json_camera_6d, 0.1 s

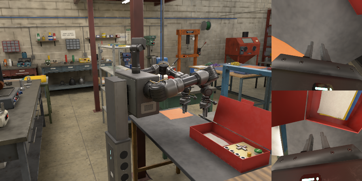R 562 207 1716, 3 97 25, -66 21 -72, 24. L 424 181 1832, 3 97 25, -66 21 -72, 24. Base. Camera 773, -3 -97 -25
{"right": {"position": [0.562, 0.207, 1.716], "rotation": [0.750, 0.140, -0.646, -0.660, 0.206, -0.722], "gripper": 0.024}, "left": {"position": [0.424, 0.181, 1.832], "rotation": [0.751, 0.145, -0.644, -0.659, 0.209, -0.722], "gripper": 0.024}, "base": [0.000, 0.000, 0.000]}

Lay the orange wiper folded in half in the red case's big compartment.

{"right": {"position": [0.562, 0.207, 1.715], "rotation": [0.750, 0.141, -0.646, -0.661, 0.208, -0.721], "gripper": 0.024}, "left": {"position": [0.424, 0.181, 1.831], "rotation": [0.751, 0.146, -0.644, -0.659, 0.210, -0.722], "gripper": 0.024}, "base": [0.000, 0.000, 0.091]}
